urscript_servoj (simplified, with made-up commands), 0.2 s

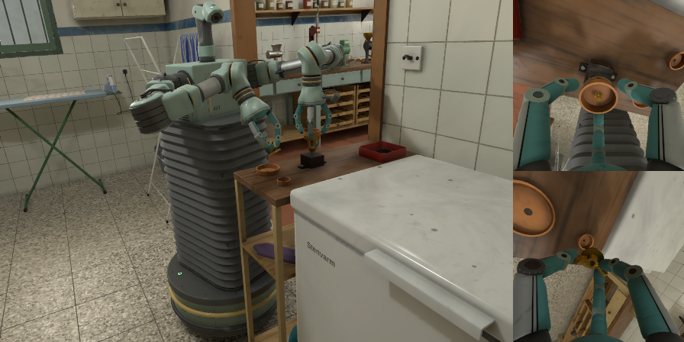R joints 86 43 -72 132 105 -119 142, 494 -163 123, 55 7 -83, 80 -34 50, 26, tips 0 -43 146, 8 6 147, -8 6 147. L joints 101 18 -89 93 -118 115 -22, 493 37 121, 0 0 -100, 51 -86 0, 65, tips 0 40 146, 35 -20 146, -35 -20 147. Torso joints 265. Base. Camera 1209 -944 430, -67 66 -34, 72 69 -6
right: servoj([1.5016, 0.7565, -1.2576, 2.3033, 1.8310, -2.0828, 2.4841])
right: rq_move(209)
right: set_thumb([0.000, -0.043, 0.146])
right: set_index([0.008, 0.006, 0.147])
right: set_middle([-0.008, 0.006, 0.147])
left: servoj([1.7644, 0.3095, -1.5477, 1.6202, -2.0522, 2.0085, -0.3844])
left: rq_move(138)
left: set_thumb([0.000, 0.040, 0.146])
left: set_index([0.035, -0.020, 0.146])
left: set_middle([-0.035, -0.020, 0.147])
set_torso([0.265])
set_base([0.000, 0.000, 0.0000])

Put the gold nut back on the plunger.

right: rq_move(236)
right: set_thumb([0.000, -0.036, 0.145])
right: set_index([-0.007, 0.002, 0.139])
right: set_middle([0.008, 0.001, 0.139])
left: servoj([1.7933, 0.3044, -1.5437, 1.6044, -2.0357, 2.0280, -0.4023])
left: rq_move(137)
left: set_index([0.036, -0.020, 0.146])
set_base([0.000, 0.000, -0.0001])
